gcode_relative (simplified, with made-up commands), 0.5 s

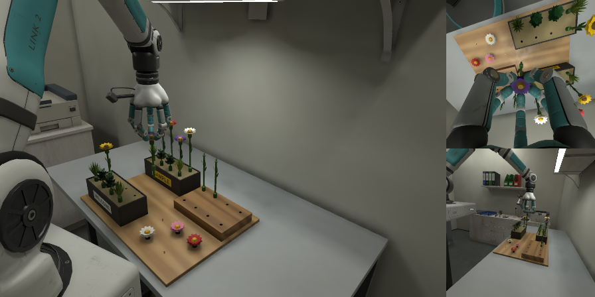R 581 226 273, 0 0 -100, 100 7 -1, 32, tips 0 -25 146, 23 -8 146, 15 19 146, -14 19 146, -22 -8 145. Camera -31 -311 589, 82 40 -41, 46 -89 4

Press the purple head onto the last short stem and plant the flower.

G91 G1 X-34.2 Y79.8 Z-10.6 A0.0 B0.0 C0.0 S16.8
M100 (thumb) 1.0 0.9 -0.9
